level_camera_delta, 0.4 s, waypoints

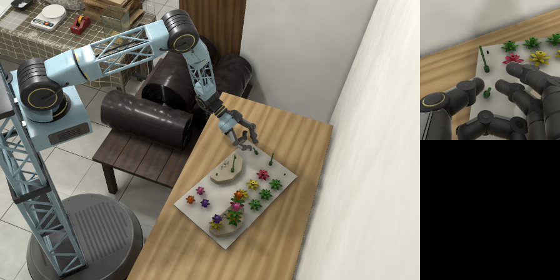R 247 1530 1187, 71 44 -55, -68 22 -71, 16, tips 0 -21 176, 30 32 178, 0 18 178, -30 -25 119. Base. Camera 2470, 3 79 62, 100 -4 0

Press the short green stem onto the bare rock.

R500501506503512493499t500500500i500500500m500500500r500500500 B500500500
